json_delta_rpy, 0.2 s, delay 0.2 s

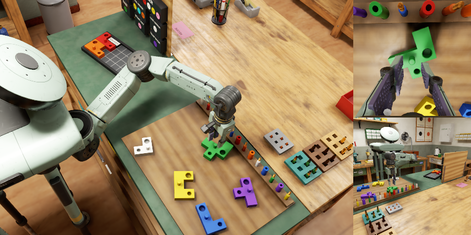R 676 -241 985, 0 0 -100, -1 -100 0, 32. Base. Camera 130 -726 2079, 35 48 -81, 84 -54 4

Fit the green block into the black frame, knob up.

{"arm": {"position": {"x": 0.9, "y": -0.4, "z": -11.1}, "grip": 0.23}}
